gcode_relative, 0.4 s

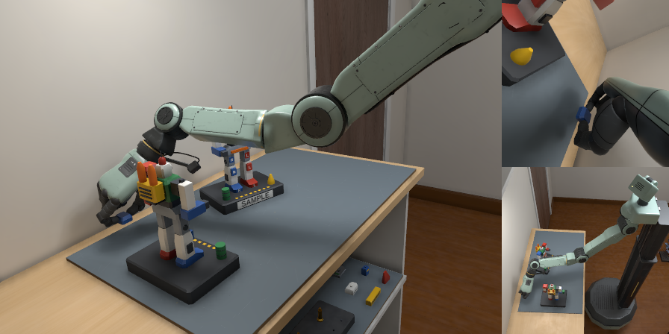R 795 280 49, 47 3 -88, -2 100 2, 13, tips 23 34 129, 23 77 131, 8 54 75, -13 52 67. Base. Camera 7 724 476, 60 -71 -36, -78 -62 -8

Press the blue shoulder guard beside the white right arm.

G91 G1 X-0.4 Y-0.2 Z26.3 A0.0 B0.0 C0.0 S0.0
